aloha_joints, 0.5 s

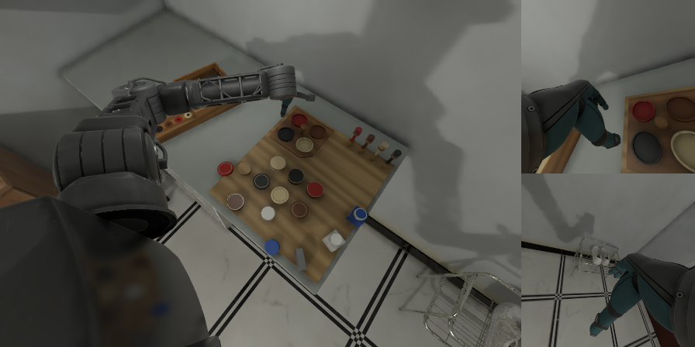R joints -54 54 47 131 58 -57 14, 367 -465 928, 0 0 -100, 100 0 0, 96, tips 15 -12 123, 21 106 124, 4 106 125, -13 107 122. L joints -16 59 11 111 23 -84 74, 434 570 879, -1 2 -100, -47 -88 -1, 37, tips 15 -11 124, 15 -82 125, 6 -44 74, -10 -41 66. Torso joints 357. Base. Head 72 64. Camera 179 59 1500, 14 42 -90, 95 -31 0
[-0.276, 1.025, 0.188, 1.929, 0.397, -1.473, 1.294, 0.38, 0.015, -0.011, 0.124, 0.015, -0.082, 0.125, 0.006, -0.044, 0.074, -0.010, -0.041, 0.066, -0.951, 0.949, 0.821, 2.280, 1.018, -1.003, 0.246, 1.00, 0.015, -0.012, 0.123, 0.021, 0.106, 0.124, 0.004, 0.106, 0.125, -0.013, 0.107, 0.122, 0.357, 0.000, 0.000, 0.000, 1.255, 1.117]

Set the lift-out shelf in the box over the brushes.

[-0.200, 1.073, 0.073, 1.916, 0.508, -1.250, 1.051, 0.38, 0.015, -0.012, 0.124, 0.015, -0.083, 0.125, 0.006, -0.043, 0.074, -0.010, -0.041, 0.066, -0.951, 0.949, 0.818, 2.279, 1.017, -1.000, 0.246, 1.00, 0.015, -0.012, 0.123, 0.021, 0.106, 0.124, 0.004, 0.106, 0.125, -0.013, 0.107, 0.122, 0.358, 0.000, 0.000, 0.000, 1.253, 1.117]
